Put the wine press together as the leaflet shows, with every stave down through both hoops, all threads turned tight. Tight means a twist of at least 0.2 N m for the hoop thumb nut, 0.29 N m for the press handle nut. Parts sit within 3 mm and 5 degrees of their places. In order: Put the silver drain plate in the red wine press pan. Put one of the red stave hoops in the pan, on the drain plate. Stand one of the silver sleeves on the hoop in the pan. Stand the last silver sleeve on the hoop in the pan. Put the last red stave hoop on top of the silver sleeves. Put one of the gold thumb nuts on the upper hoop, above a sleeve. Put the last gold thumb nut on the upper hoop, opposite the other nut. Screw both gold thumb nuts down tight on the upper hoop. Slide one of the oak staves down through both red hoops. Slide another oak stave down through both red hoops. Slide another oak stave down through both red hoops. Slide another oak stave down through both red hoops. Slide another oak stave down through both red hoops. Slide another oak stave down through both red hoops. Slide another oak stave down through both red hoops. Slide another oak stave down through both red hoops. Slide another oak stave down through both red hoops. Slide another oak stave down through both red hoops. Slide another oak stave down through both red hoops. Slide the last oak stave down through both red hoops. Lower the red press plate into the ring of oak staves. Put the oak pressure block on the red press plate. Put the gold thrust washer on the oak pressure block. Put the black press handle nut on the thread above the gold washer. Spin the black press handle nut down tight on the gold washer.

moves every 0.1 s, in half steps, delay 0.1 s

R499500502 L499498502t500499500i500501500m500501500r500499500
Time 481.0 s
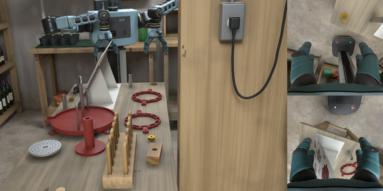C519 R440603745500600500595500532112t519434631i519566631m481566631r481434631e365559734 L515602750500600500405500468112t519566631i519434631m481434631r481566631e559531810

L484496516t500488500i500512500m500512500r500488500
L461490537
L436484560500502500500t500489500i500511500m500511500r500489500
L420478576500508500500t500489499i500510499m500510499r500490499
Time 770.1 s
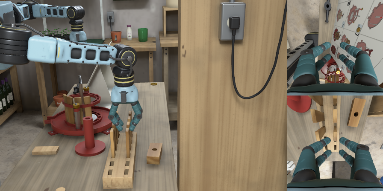C519 R482608491500600500600500498021t519482631i519518631m481518631r481482631e413537461 L415592668500600500599500517021t518519631i519482631m481481631r481519631e345534698

R499516502
R497532503
R497542503
R497540501
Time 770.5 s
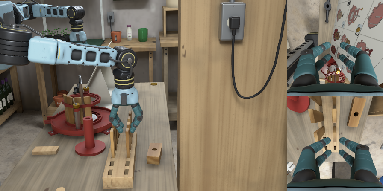C519 R482612492500600500600500498021t519482631i519518631m481518631r481482631e414539461 L415592668500600500599500517021t518519631i519482631m481481631r481519631e345534698

R498526499
R498512499
hold
Rt500506500i500494500m500495500r500505500
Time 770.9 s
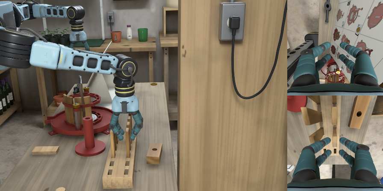C519 R482617492500600500600500498021t519482631i519518631m481518631r481482631e414540462 L415592668500600500599500517021t518519631i519482631m481481631r481519631e345534698

hold
Rm500495500r500505500
Rt500506500i500494500m500495500r500505500
Rt500506500i500494500m500495500r500505500
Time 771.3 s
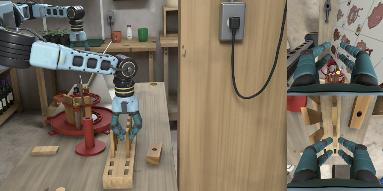C519 R482617492501600500600499498010t519487631i519513631m481513631r481487631e414540462 L415592668500600500599500517021t518519631i519482631m481481631r481519631e345534698

Rt500504500i500497500m500495500r500505500
Rt500500499i500499499m500495500r500505500
Rm500495500r500505500
Rt500505498i500493498m500497499r500503499
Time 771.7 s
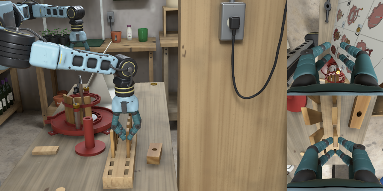C519 R482616492501600500600499498008t519489632i519513632m481508631r481492631e414540462 L415592668500600500599500517021t518519631i519482631m481481631r481519631e345534698

Rt500511496i500486494m500490495r500510495
Rt500516493i500479490m500483490r500517490
Rt500516493i500476488m500481489r500519489
Rm500482490r500518490
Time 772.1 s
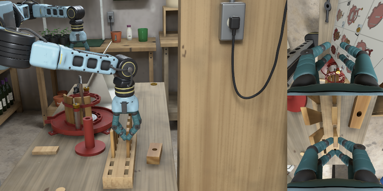C519 R482617492501600500600499498004t519491631i519512632m481505630r481495630e414540462 L415592668500600500599500517021t518519631i519482631m481481631r481519631e345534698

Rm500483490r500517490
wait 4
R497498501
hold
hold
hold
R497482501
R497462501
R498434499500494500500
R501414498500486500500e498472495
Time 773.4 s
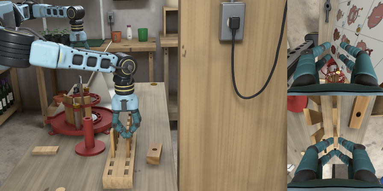C519 R482613492501600500600499498004t519491631i519512632m481505630r481495630e413538461 L415592668500600500599500517021t518519631i519482631m481481631r481519631e345534698

R504394499500468500500
R506382502500450500500
R505374504499438502500
R503372510499432502500
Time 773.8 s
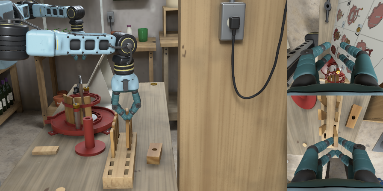C519 R483594492501600500598499519004t519492631i519512632m481505630r481495630e413533460 L415592668500600500599500517021t518519631i519482631m481481631r481519631e345534698

R490380528499430502500
R474394548500426500500
R455422573498424499500e506474508
R440450591500420500500e506476508
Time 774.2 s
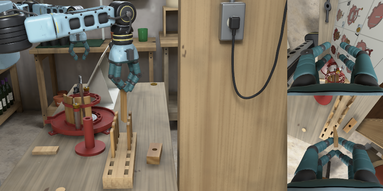C519 R481574498501600501581499559004t519492631i519512632m481505630r481495630e413528461 L415592668500600500599500517021t518519631i519482631m481481631r481519631e345534698

R432476603499418502500
R430490609499416502500
R429498611499414502500
R427500610499414502500
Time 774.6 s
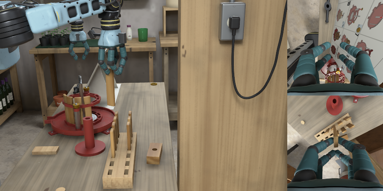C519 R470569516501600500542500591004t519492631i519512632m481505630r481495630e415526463 L415592668500600500599500517021t518519631i519482631m481481631r481519631e345534698

R426500608501414503500
R424500607501414503500
R424500607501414503500e537488545
R422502606502416501500e539486552
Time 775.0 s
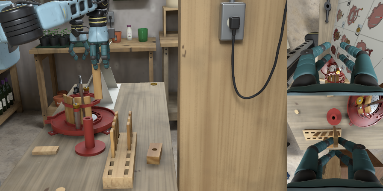C519 R457569535501600499491501600004t519492631i519512632m481505630r481495630e421525470 L415592668500600500599500517021t518519631i519482631m481481631r481519631e345534698

R420500606502418501500e541488559
R419500603502420501500e542488568
R419500603501422503500e542488574
R417500602501424503500
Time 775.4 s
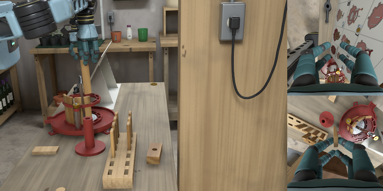C519 R444569553501600500444501583004t519492631i519512632m481505630r481495630e429522481 L415592668500600500599500517021t518519631i519482631m481481631r481519631e345534698

R415500602502426501500
R414500599502430501500
R414502599502432501500
R414504599501434503500e520492611
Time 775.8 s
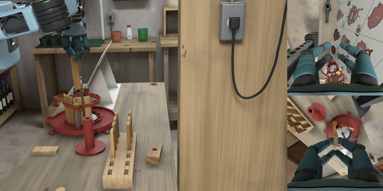C519 R430569572501600499414501551004t519492631i519512632m481505630r481495630e435521498 L415592668500600500599500517021t518519631i519482631m481481631r481519631e345534698

R415514597501436503500
R418528588502440501500
R437548565502452501500
R460556537502464501500
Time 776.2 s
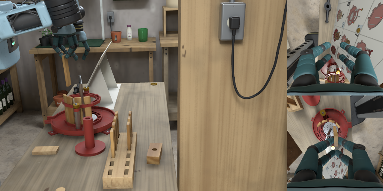C519 R416572588501600499401501515003t519492631i519511632m481505630r481495630e437521517 L415592668500600500599500517021t518519631i519482631m481481631r481519631e345534698

R480544514
hold
Rt500513494i500476487
R496500499502498501500
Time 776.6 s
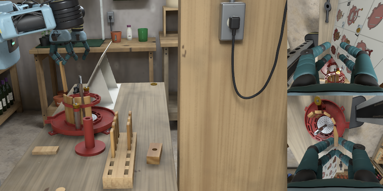C519 R412579592501600500400501503002t519492631i519511631m481505630r481495630e437524520 L415592668500600500599500517021t518519631i519482631m481481631r481519631e345534698

hold
hold
R499500497
hold
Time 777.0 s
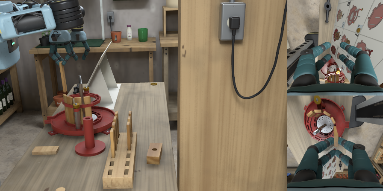C519 R412579592500600500400500502002t519492631i519510631m481505630r481495630e437524519 L415592668500600500599500517021t518519631i519482631m481481631r481519631e345534698

hold
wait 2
R499500496
hold
hold
